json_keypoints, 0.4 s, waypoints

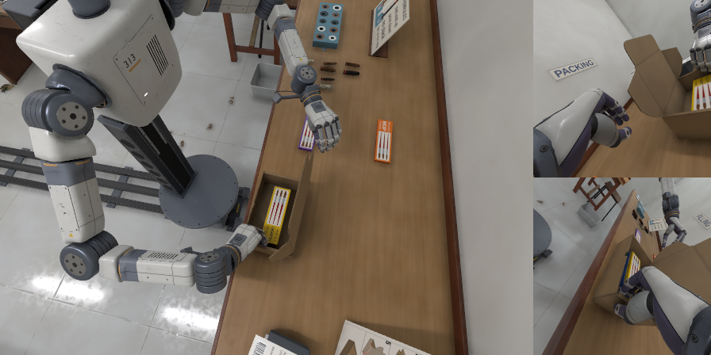R 504 -267 860, 27 8 -96, -5 100 7, 4, tips 15 34 124, 21 52 125, 5 54 125, -12 56 121, -28 53 109. L 603 74 950, 44 -49 -76, -50 56 -66, 9, tips 15 -32 124, 21 -56 125, 4 -56 125, -13 -56 121, -27 -58 109. Base. Camera 629 -393 1676, -18 38 -90, 93 38 -3
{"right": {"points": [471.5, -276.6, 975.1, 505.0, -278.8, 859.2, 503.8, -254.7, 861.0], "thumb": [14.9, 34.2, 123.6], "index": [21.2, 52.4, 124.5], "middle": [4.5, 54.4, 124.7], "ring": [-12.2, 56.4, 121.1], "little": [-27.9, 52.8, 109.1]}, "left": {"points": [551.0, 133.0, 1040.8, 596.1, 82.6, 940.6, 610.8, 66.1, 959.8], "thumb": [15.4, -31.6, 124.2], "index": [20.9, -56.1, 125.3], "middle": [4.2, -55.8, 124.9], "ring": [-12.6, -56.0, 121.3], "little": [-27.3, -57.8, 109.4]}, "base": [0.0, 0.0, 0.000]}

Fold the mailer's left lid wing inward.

{"right": {"points": [471.9, -276.6, 973.2, 504.8, -276.7, 857.3, 503.9, -256.8, 858.8], "thumb": [18.9, 66.4, 108.1], "index": [19.2, 35.4, 116.5], "middle": [4.8, 45.6, 120.0], "ring": [-12.2, 52.4, 120.1], "little": [-26.9, 50.8, 108.1]}, "left": {"points": [552.1, 124.3, 1040.7, 599.7, 71.3, 943.6, 609.7, 60.1, 956.7], "thumb": [15.4, -42.1, 122.6], "index": [20.9, -51.7, 124.3], "middle": [4.2, -53.6, 125.0], "ring": [-12.6, -55.9, 121.3], "little": [-27.4, -58.3, 109.4]}, "base": [0.2, 0.0, 0.000]}
